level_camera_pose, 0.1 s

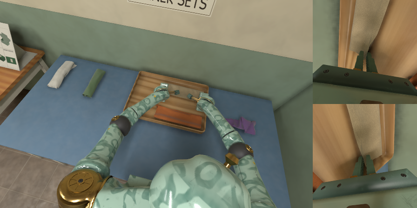R 329 850 568, 15 77 62, 18 -63 75, 10. L 97 845 630, 16 75 64, -16 66 -74, 10. Base. Camera 874, 4 85 53, 100 -5 0
R582712392515577562518437575010 L524711408516575564484566426010 B500500500

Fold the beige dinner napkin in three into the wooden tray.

R582712392516577561518437575015 L524711408516575564483566426015
